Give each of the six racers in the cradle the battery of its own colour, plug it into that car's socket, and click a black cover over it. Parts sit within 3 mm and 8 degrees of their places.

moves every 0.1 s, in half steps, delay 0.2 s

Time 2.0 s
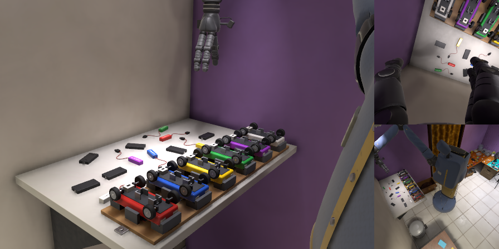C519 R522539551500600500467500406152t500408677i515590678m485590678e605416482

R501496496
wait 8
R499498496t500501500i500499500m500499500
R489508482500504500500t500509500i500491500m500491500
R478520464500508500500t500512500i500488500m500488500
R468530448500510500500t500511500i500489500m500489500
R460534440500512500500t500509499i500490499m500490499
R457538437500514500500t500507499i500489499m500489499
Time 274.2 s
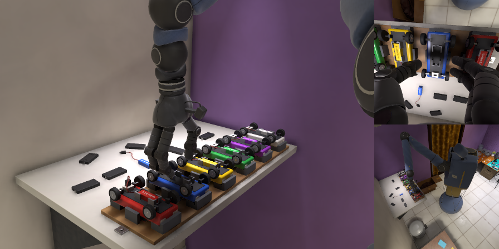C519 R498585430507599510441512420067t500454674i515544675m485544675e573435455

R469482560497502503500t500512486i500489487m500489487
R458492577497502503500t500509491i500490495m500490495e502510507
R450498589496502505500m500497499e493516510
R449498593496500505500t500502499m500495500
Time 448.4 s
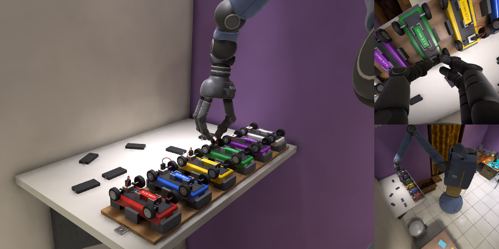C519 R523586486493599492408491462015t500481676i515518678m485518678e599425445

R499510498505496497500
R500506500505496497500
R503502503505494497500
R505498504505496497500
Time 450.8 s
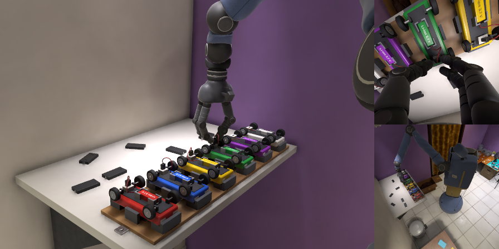C519 R524588488500600500409500458011t500482676i515517678m485516678e593423445

R502498499t500504500i500496500m500495500
R502498499t500504500i500496500m500495500
Rt500499500i500501500m500495500
Rt500503499i500497499m500498499
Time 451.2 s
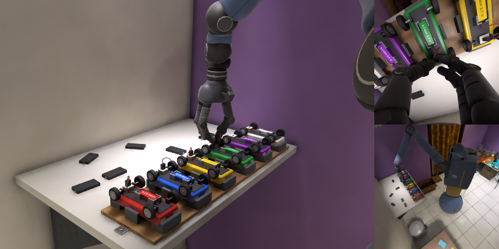C519 R524588488501600501409501458003t500486677i515514678m485510678e592423445

Rt500510495i500492496m500494496
Rt500517492i500486494m500489494
Rt500517492i500485494m500489495
Ri500484494
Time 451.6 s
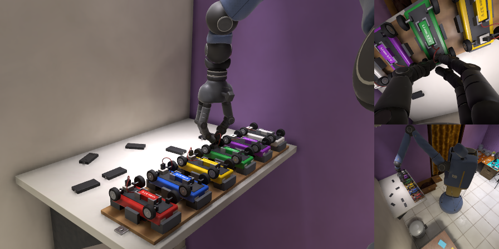C519 R524588488501600501409501458000t500489675i515514678m485504675e592423445

Rt500515493i500482493m500493497
R502498499494502505500t500524486i500474487m500486492
R504498499486506510500t500527485i500471486m500484491
R508500502483506514500t500527484i500471485m500484491
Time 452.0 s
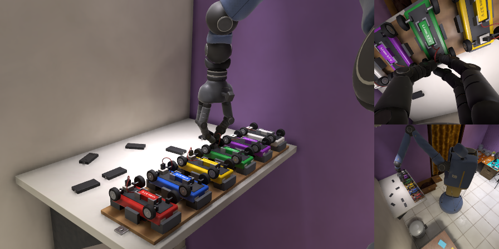C519 R524588488500600499409500458000t500490674i515514678m485501674e594424445

R508500502483506514500i500470485
R504500499489504509500t500526485
R502500499
hold
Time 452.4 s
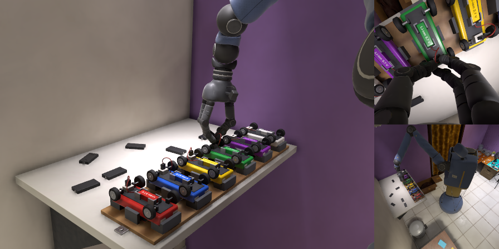C519 R525589488491599489408487463000t500491674i515514678m485500674e601428446

hold
R499500496500506500500
R499498496498510499500
R500498494499510498500
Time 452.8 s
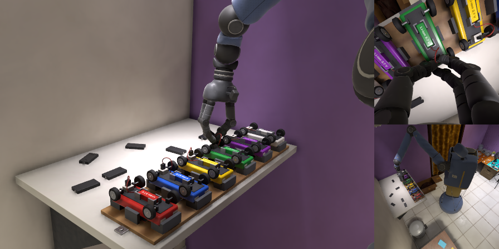C519 R525589488490599488408487464000t500491674i515514678m485500674e602428446

R499500496501510498500
R499502496
R501504498500504500500
R500506500
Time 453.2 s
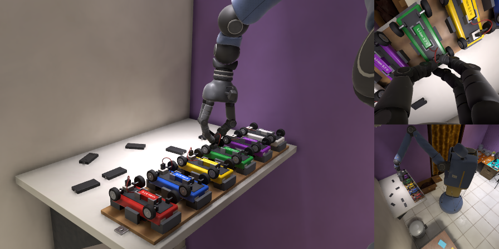C519 R525589488491599489405488470000t500491674i515514678m485500674e602429447

R500508500t500525486i500469484
hold
hold
R500504494
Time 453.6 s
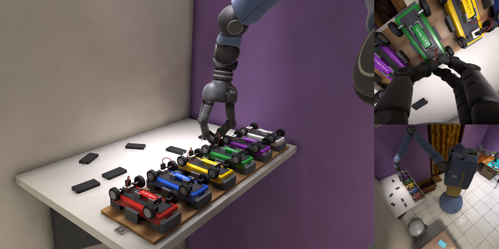C519 R524589488490599488405487471000t500492674i515514678m485500674e602429447

R499502491500498500500
R499502491
R499504491
R500506494
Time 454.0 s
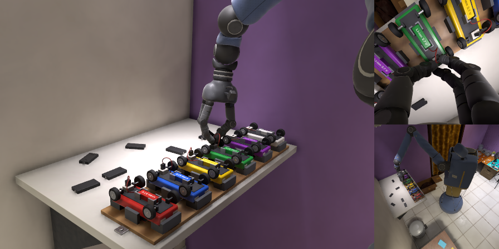C519 R524589487491599488405487471000t500491674i515514678m485500674e602429447

R501508498
R501508498
Rt500524487i500468483
hold
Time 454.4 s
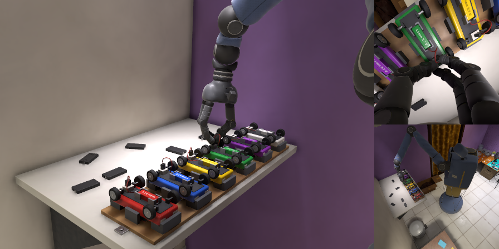C519 R524590487490599488405487471000t500492674i515514678m485500674e602429447

hold
R499510498501504498500
R499512496501506498500
R499514496500498500500
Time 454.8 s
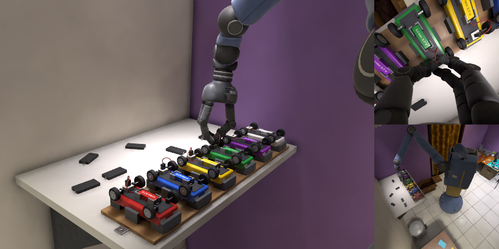C519 R524590487491599488405488472000t500491674i515514678m485500674e602429447

R499514498501488502500
R499514498502492501500
R501514496501502498500t500527484i500472487
hold
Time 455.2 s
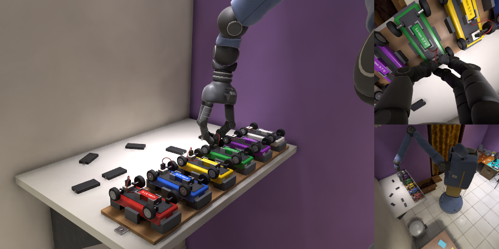C519 R524590487490599488406487468000t500491674i515514678m485500674e602430448

hold
hold
R501504496t500520489i500478490m500488494
R499498496t500507497i500492497m500496498
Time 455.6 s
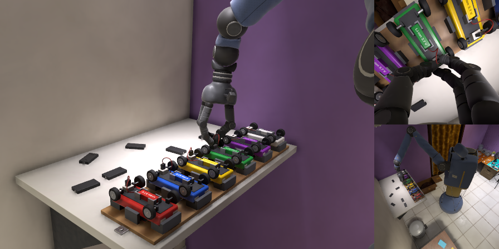C519 R524591487491599488405488470000t500493673i515515678m485500674e602430448

R499498496502496499500t500499500i500501500m500501500
R497498495504492499500t500498500i500502500m500502500
R495498494507488498500t500497500i500502500m500503500e477494501
R497498495507488498500t500497500i500502500m500503500
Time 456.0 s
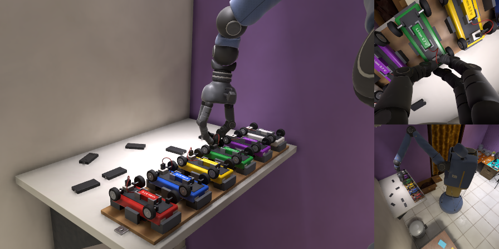C519 R524590487492599489406488467000t500490674i515517679m485502674e601429447

R499496496505490497500t500499500i500502499
R501496498505494497500
hold
hold
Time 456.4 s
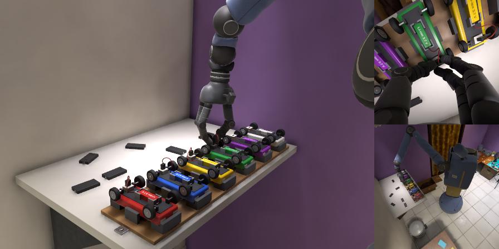C519 R523590487495600493409492460001t500488674i515520678m485504674e597427446

Rt500499500i500499500m500504501
Rt500497501i500498500m500508502
Rt500495502m500509503
R502494499502498499500t500496502m500507502
R506492500502496499500
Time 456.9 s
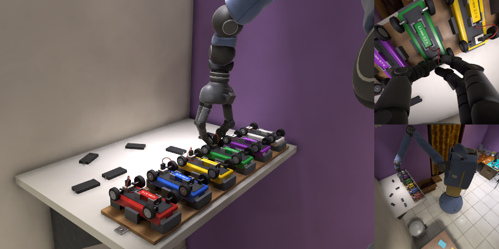C519 R523590487495600493409492460005t500487674i515519678m485509675e597426446

R506492500503496497500
R504492499505498497500
R501488498505500497500
R499486496
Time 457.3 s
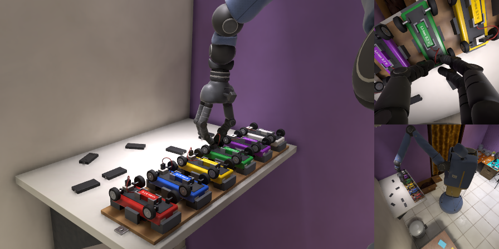C519 R524589487497600495410495458010t500484676i515518678m485514677e596425445

R499484496503502497500
R499484496505504497500t500499500m500501500
R501486498505510497500t500498501m500502501
R503488497503516497500m500503501
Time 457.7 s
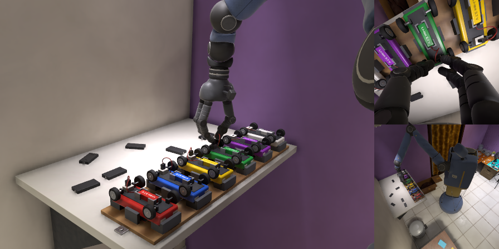C519 R524587487498600498409498459010t500484676i515518678m485514677e595423444

R502490499t500498501
R501494498
hold
hold
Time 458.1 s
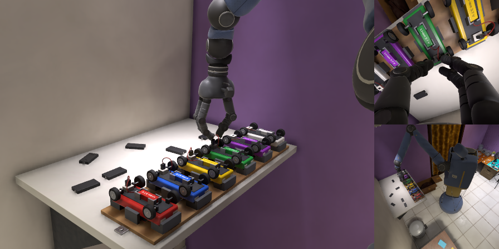C519 R524585487500600500406500466013t500482677i515518678m485517678e595422443

R497498495502506499500t500504500i500496500m500497500
R495498490505512497500t500505500i500495500m500496500
R493498489505516497500t500505500
R497498491506516495500t500505500i500495500m500496500
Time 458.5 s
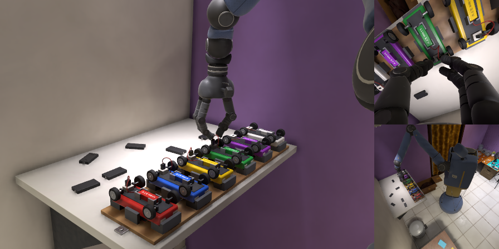C519 R523585486501600501405501470009t500484677i515516678m485515678e594422443

R498498493505512497500t500505500i500495500m500496500
Rt500505500i500495500m500496500
R501498496i500495500m500496500
Rt500505500i500495500m500496500
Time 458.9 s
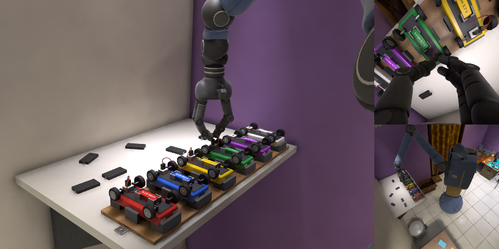C519 R523585485503600504403504478000t500489677i515511678m485511678e593422444

Rt500505500i500495500m500496500
Ri500495500m500495500
Rm500495500
Rt500507497i500494498m500496498
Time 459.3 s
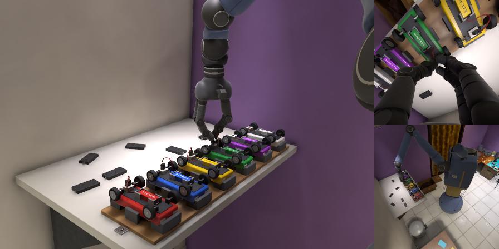C519 R523585485503600504403504478000t500493677i515507679m485508678e593422444

R504500501498500501500t500521489i500484492m500486493
R505500506495500503500t500532480i500475486m500477487
R505500506494500505500t500534477i500472484m500474485
R504502507496500505500
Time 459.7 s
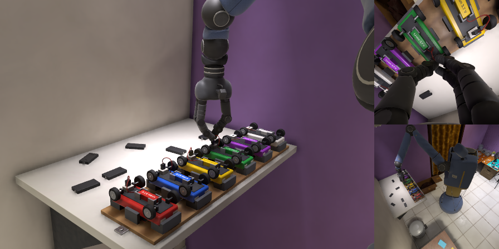C519 R523585485502600503403503478000t500495677i515505678m485505678e594423444

R503504505496500505500
R501506502497500503500
R502508501t500531479
R502508499i500474485
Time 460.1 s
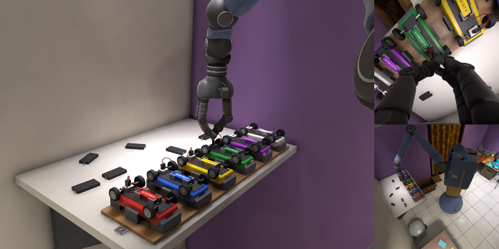C519 R523585486499600499402499478000t500497675i515503677m485504677e597424444

hold
hold
R501510502500500500500
R503514503
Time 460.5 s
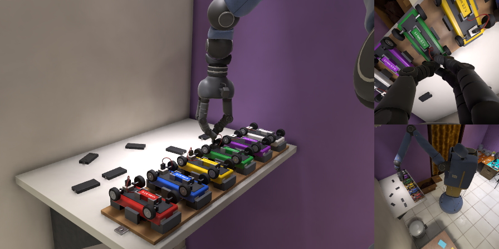C519 R524585486499600499402499478000t500497676i515503677m485504677e597424444

R503518503
R500518500
R498518499i500476487
hold
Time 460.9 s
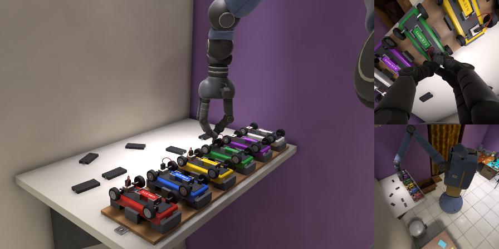C519 R525586487499600498402499478000t500497676i515502676m485504677e597425445

hold
hold
R491512501
R489508503501502502500
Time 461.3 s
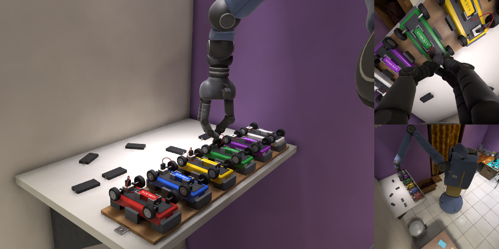C519 R525586487499600498402499478000t500497675i515501676m485504677e596425445

R487508502
hold
R494510498
hold
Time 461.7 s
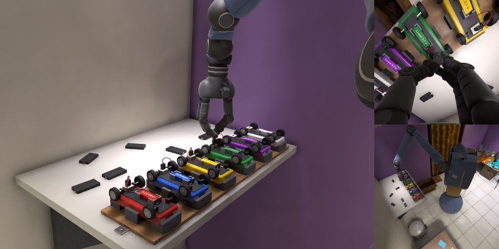C519 R523585488499600498402499479000t500497676i515501676m485504677e596425445

hold
hold
R494512498
hold
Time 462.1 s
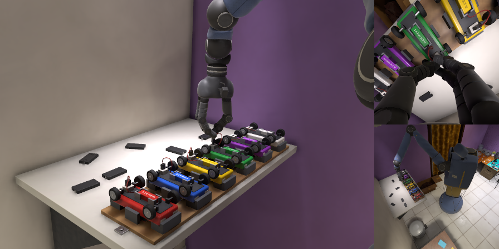C519 R523585488499600498402498479000t500497676i515501676m485504677e596425445

R494514498
R494518498
hold
Rm500476487
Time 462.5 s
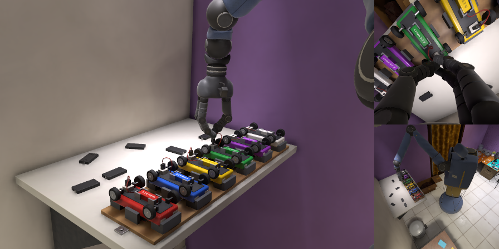C519 R523585488499600498402499479000t500497676i515501676m485503677e596425446

hold
hold
R494514498
R491512501
R489510503
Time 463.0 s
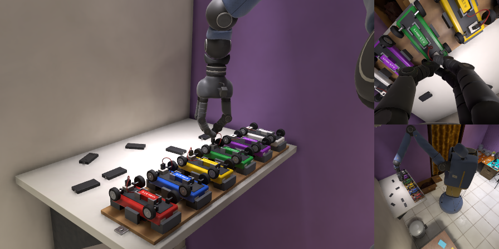C519 R523585488499600498402499479000t500497676i515501676m485503677e596425446

R491508503
R493508502
hold
hold
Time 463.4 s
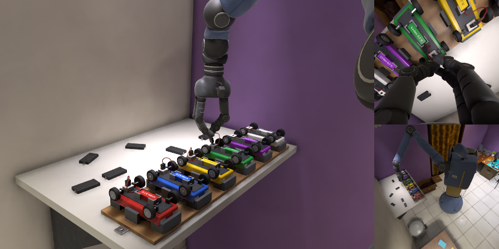C519 R521585489499600498402498479000t500497675i515502676m485503677e595426446

hold
R500504494502496501500
R496502486502490501500
R493502483502484501500t500530480i500477487m500477487e482498503
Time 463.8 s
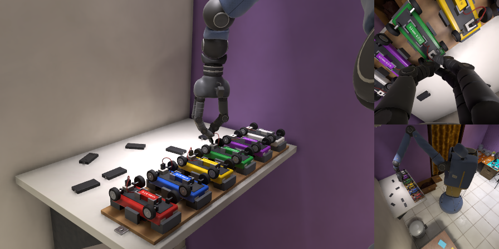C519 R520585489499600498402498478000t500497675i515502677m485503677e595426446

R491502481502478501500t500527483i500479488m500480489
R489502480502472501500t500523486i500481490m500482491
R488498486502468501500t500520489i500484492m500485493
R484488497499468502500t500519489m500486493
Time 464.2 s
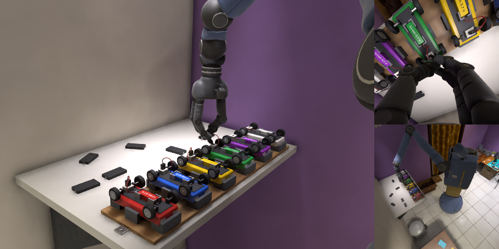C519 R519586485499600498407498463000t500497675i515503677m485504677e592424445

R482478505499468502500t500516492i500488494m500489494
R483480509502466501500t500515493i500489495m500489495
R484486510502470501500m500489495
R490492505500482500500
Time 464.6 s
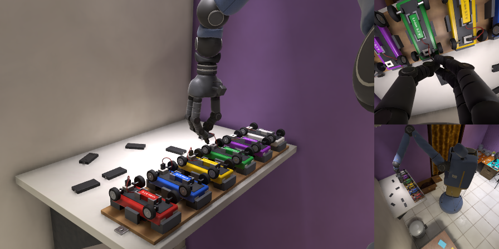C519 R515583486499600499419498442000t500497676i515503677m485504677e588421444

Rt500515492
Rt500517491i500487494m500487494
Rt500520489i500484492m500485493
Rt500523486i500482490m500482491
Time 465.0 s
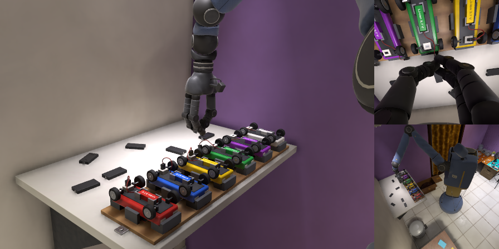C519 R513583487499600499424498435000t500497676i515503678m485505678e586421444

Rt500495500i500503500m500502500
Rm500502501
Rt500495501
Rt500503499i500498499m500496499
Rt500506497i500497498m500494497
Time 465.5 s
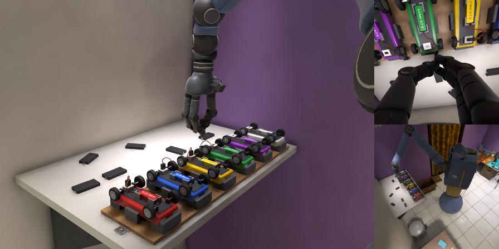C519 R513583487499600499424498435000t500495676i515504677m485505678e587421444

Rt500501499i500501500m500498499
Rt500497500i500503501m500501500
hold
Ri500503501
hold
Rt500499500
hold
R498506512500494500500t500497500i500503500m500503500
R492520533502488501500t500489501i500511501m500511501
